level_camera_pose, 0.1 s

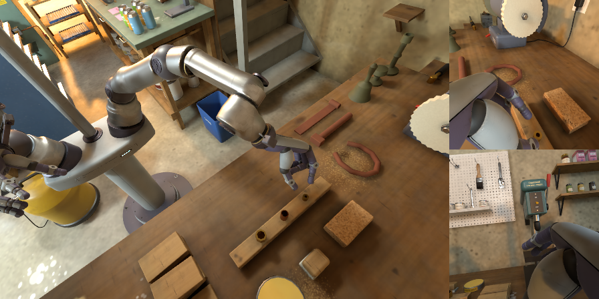R -471 392 225, 85 50 -19, 13 -54 -83, 106, tips 16 -12 136, 28 115 137, 6 116 138, -18 116 134. L 137 525 262, 20 78 -59, -88 -12 -45, 10, tips 16 -29 137, 24 -73 138, 6 -36 98, -11 -31 88. Camera 611, -10 80 59, 99 12 0
R382598306585550481513446417106t500500500i500500500m500500500r500500500 L534631316520578441412488455010t500500500i500500500m500500500r500500500

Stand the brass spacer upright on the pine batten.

L530621321519579441412488455010
